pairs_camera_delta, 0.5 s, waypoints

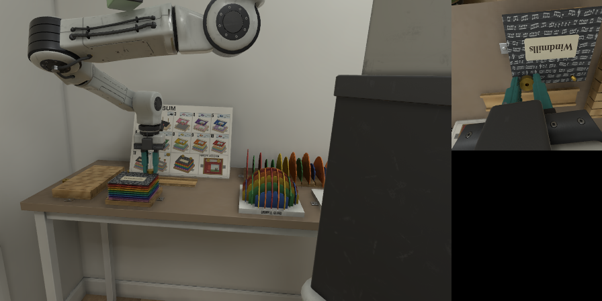R -258 63 949, -4 97 25, -100 -3 -5, 23. Base. Camera 372, 4 -97 -25

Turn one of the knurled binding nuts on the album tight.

position x=+0 y=+0 z=+0 rotation rx=+0.0 ry=-0.1 rz=+0.0 grip=+11 | base forward=+0 left=+0 turn_left=+0.0
